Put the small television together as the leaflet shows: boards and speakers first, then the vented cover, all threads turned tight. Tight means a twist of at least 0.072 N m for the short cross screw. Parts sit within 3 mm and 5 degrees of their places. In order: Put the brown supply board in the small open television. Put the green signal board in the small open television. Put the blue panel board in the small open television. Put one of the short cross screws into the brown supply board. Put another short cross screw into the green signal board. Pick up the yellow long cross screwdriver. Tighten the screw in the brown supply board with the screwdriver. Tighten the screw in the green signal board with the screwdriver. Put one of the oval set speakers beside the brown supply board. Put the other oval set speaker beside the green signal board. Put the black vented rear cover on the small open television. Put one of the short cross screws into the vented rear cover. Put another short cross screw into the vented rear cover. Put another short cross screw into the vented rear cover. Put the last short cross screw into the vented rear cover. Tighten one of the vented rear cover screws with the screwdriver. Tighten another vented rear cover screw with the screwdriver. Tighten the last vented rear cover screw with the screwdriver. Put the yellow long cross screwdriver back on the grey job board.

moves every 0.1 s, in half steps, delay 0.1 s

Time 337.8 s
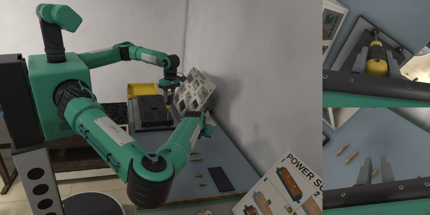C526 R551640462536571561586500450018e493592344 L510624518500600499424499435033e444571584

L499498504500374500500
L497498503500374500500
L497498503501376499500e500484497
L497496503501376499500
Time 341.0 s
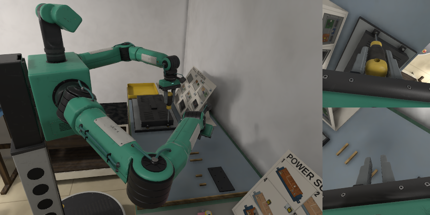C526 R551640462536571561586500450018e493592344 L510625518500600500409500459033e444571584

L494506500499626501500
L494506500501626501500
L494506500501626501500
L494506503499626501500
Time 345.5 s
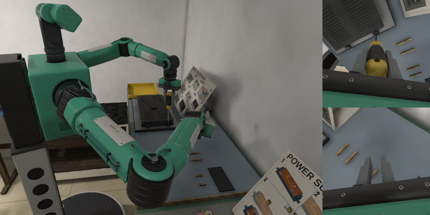C526 R551640462536571561586500450018e493592344 L510625519500600500583500445033e443564583

L496506499499626501500
L496506499499626501500
L496506499499626501500
L496506499499626501500
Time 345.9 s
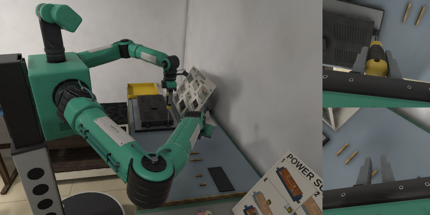C526 R551640462536571561586500450018e493592344 L511625519501600500509500400033e444567584

L494506500499626501500
L493506499499626501500
L493506499501626501500
L493506499501624501500
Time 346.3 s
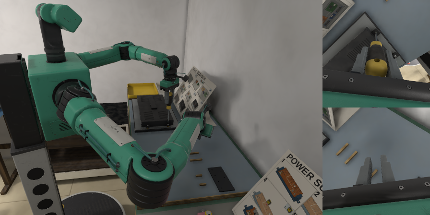C526 R551640462536571561586500450018e493592344 L510625518501600499420500440033e444571584

L493506502500626503500
L494506503500626503500e503508497
L494506503500626503500
L494506503501626501500
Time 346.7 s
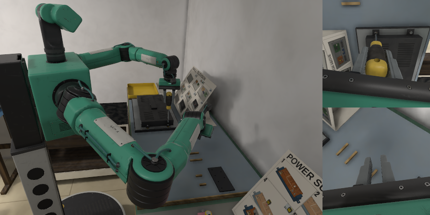C526 R551640462536571561586500450018e493592344 L510625518500600500401500514033e444572584

L494506503501624501500
L494506503501626501500
L496506504501626501500
L496504504501618501500
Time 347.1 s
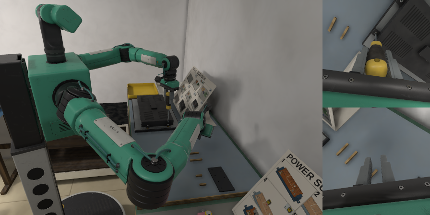C526 R551640462536570561586500450018e493593344 L510625519500600500449500586033e444573584

L497498503501576501500
L496492502501524501500
L497490500500474500500
L494492500500436500500
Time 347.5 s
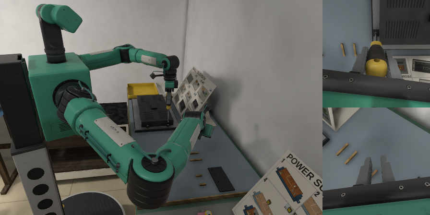C526 R551640462536571561586500450018e493593344 L510625519499600500499500600033e444574585

L496496499500404500500
L497498500500386500500
L499498499500378500500e501486496
L499498499500376500500
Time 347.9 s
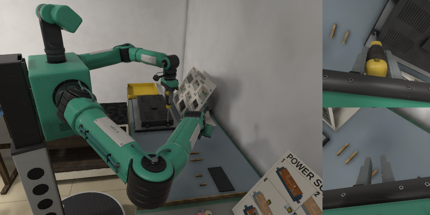C526 R551640462536571561586500450018e493593344 L510624519499600500443499582033e444573584

L499496499499376499500
L497498500499376499500
L499496501499376499500
L499498501500376500500
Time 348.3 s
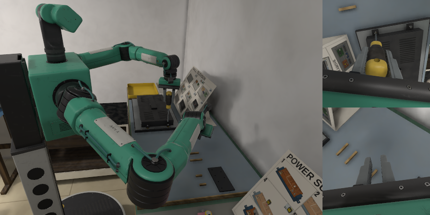C526 R551640462536571561586500450018e493592344 L510624518499600500400499507033e444570584

L499498501500376500500
L497498500500376500500
L499496501500376500500
L499496501500376500500
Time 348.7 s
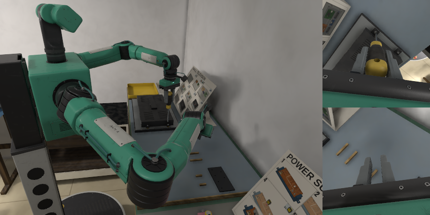C526 R551640462536571561586500450018e493592344 L510624518500600499432499426033e444569584

L499498501499376499500
L497498503500376500500
L497498503500376500500e500478494
L497496503500376500500
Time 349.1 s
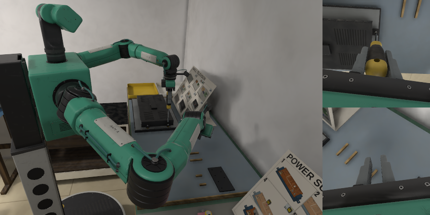C526 R551640462536571561586500450018e493592344 L510624519500600499515499401033e443566584

L497496503500376500500
L496498502500376500500
L496498502500376500500
L496498502500384500500
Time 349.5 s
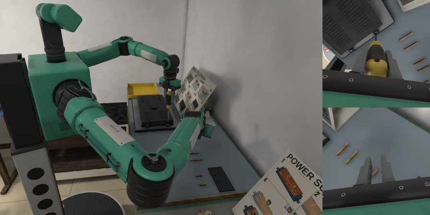C526 R551640462536571561586500450018e493592344 L510624519500600500587500450033e443562583

L496498502500426500500
L496496502500470500500
hold
hold
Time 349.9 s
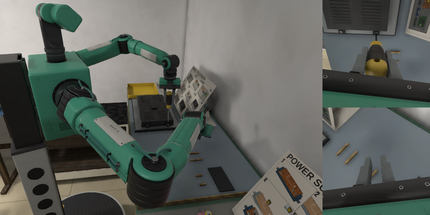C526 R551640462536571561586500450018e493592344 L510624519500600501600500504033e443559582

L499498501
L499500501
L499506501
L497512500499504499500
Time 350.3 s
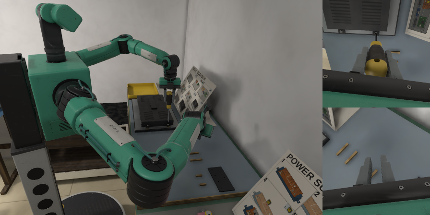C526 R551640462536571561586500450018e493592344 L510625519500600500600500504033e443559582

L497508500499532499500
L497504500501566499500
L499504499500596500500
L499504499500614500500
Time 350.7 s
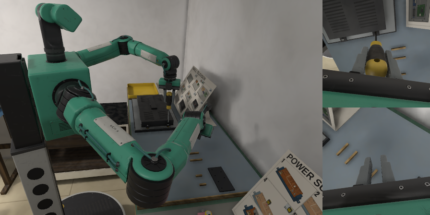C526 R551640462536571561586500450018e493592344 L510625519500600501596500473033e443561583

L497506500500624500500
L497506500500626500500
L496506499500624500500
L496506499500626500500
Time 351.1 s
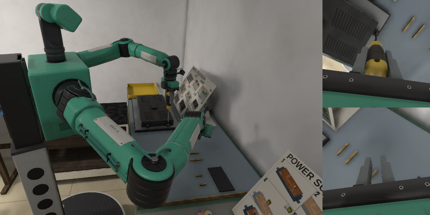C526 R551640462536571561586500450018e493592344 L511625519501600500541500409033e444565583

L496506499499626501500
L496506499499626501500
L493506499500626500500e504514498
L493506499500626500500
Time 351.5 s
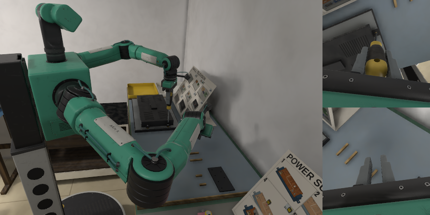C526 R551640462536571561586500450018e493592344 L511625518500600500454500411033e444568584

L494506500500626503500
L494506500500626503500
L493506502501626501500
L492506503500626500500
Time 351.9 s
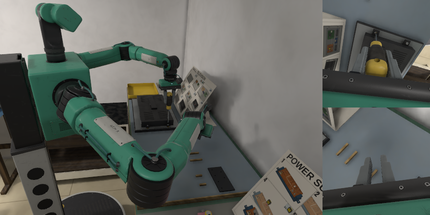C526 R551640462536571561586500450018e493592344 L510625518500600500402500480033e444570584

L493506504501626501500
L494506503501626501500
L494506503501624501500
L494506503501626501500
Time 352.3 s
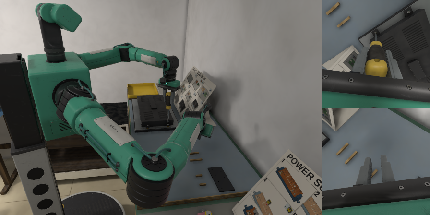C526 R551640462536571561586500450018e493592344 L510625519500600500423500564033e444573585

L496506504501626501500
L497506503501618501500
L497498503501576501500
L496492502501524501500
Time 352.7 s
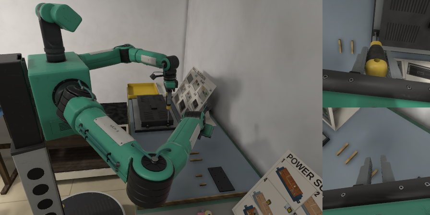C526 R551640462536571561586500450018e493592344 L510625519500600500497500600033e444574585

L494490500501474501500e501488496
L494492500500436500500e501484496
L496496499501404499500e501488496
L497498497500386500500
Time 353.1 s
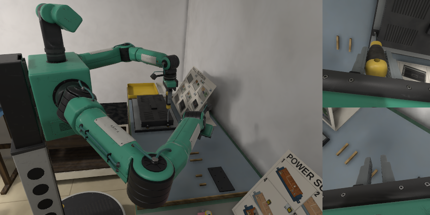C526 R551640462536571561586500450018e493592344 L509624519499600500471499596033e444572585

L499498499500380500500
L499498499499376499500
L499496499499376499500
L497496500499376499500
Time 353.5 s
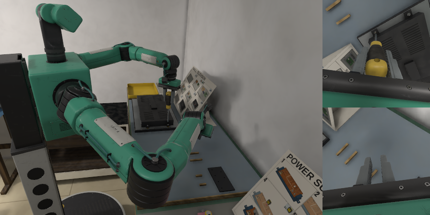C526 R551640462536571561586500450018e493592344 L510625518499600500408499539033e444571584

L500498500500376500500
L500498500500376500500
L500498500500376500500
L499498501499376499500
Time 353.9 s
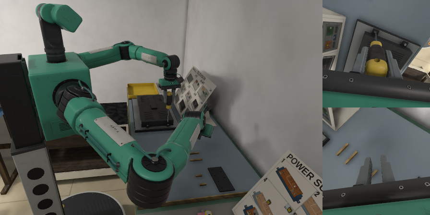C526 R551640462536571561586500450018e493592344 L510624518499600500412499453033e444569584

L497498503499376499500e500484497
L499496504500376500500
L497496503500376500500
L499498501500376500500
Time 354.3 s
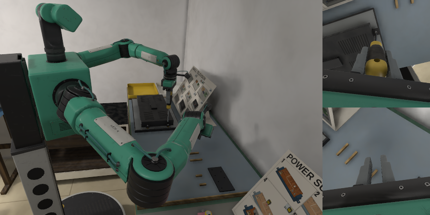C526 R551640462536571561586500450018e493592344 L510624519500600499482499402033e444566584

L497496503500376500500
L497498503500376500500
L497498503500376500500
L497498503500376500500
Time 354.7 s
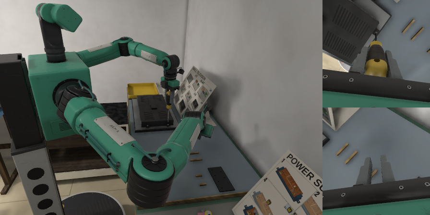C526 R551640462536571561586500450018e493592344 L510625519500600500565500424033e443563583

L494496503500374500500
L494496503499382499500e498476493
L496498502499426499500
L497498500500472500500
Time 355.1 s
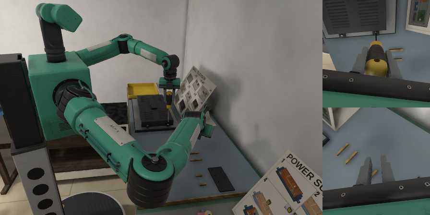C526 R551640462536571561586500450018e493592344 L510624519501600500600499499033e443559583

hold
hold
L496498502
L494498503
L494504503
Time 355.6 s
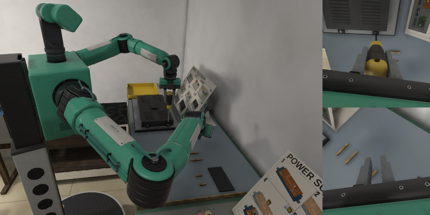C526 R551640462536571561586500450018e493592344 L510625519500600500600500504033e443558582

L496510502500504500500
L497510500500526500500
L499504501500554500500
L499504501500586500500
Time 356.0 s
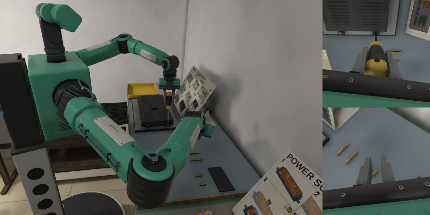C526 R551640462536571561586500450018e493592344 L510626519501600500600499496033e443559583

L499504501500608500500
L499504499500620500500
L499504499500622500500
L497504497500622500500
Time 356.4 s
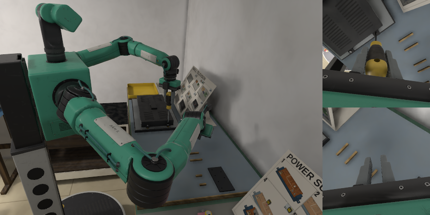C526 R551640462536571561586500450018e493592344 L510626519501600500574499432033e443562584

L496504499500622500500
L496504499500624500500
L496506499501622501500
L496506499501622501500
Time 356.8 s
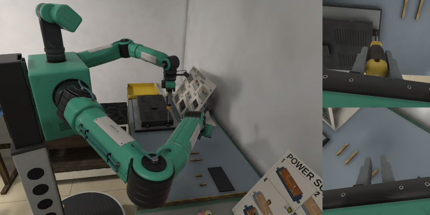C526 R551640462536571561586500450018e493592344 L511626519501600499495499400033e443566584

L494506500501618501500
L494506500501592501500
L499498501500464500500
hold
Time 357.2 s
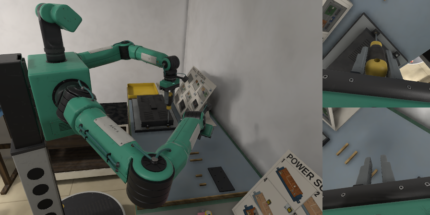C526 R551640462536571561586500450018e493592344 L510625518500600499427500432033e444569584

hold
hold
hold
L496500502
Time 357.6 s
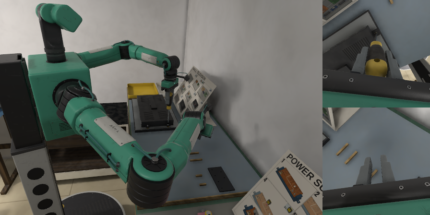C526 R551640462536571561586500450018e493592344 L511625518500600500450500414033e444568584

L496502502500502500500
L496502502500526500500
L497502500500548500500
L497502500500546500500
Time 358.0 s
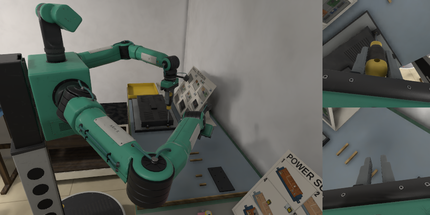C526 R551640462536571561586500450018e493592344 L510625518501600499440500420033e444569584

L497502500500530500500
L497502500500516500500
hold
hold
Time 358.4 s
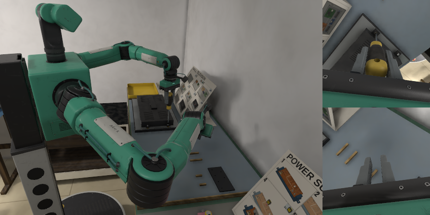C526 R551640462536571561586500450018e493592344 L511625518500600499427500432033e444569584

L496498502500498500500
L496494502500492500500
L497484500
L497470500
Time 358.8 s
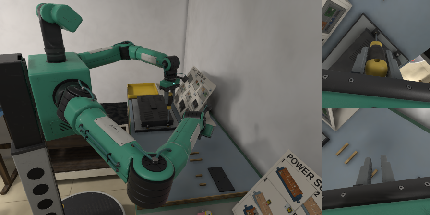C526 R551640462536571561586500450018e493592344 L511625518500600499429499429033e444569584

L497456500
L494448500500496500500
L484444499500474500500
L473448497500450500500
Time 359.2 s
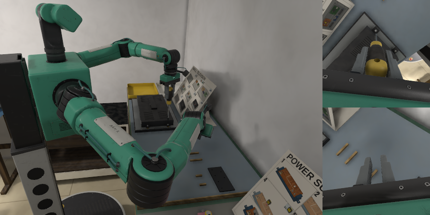C526 R551640462536571561586500450018e493592344 L510616518500600499431499427033e444565583

L460466496500428500500
L453486494500414500500e481472515
L450496495500408500500
L450498495500406500500
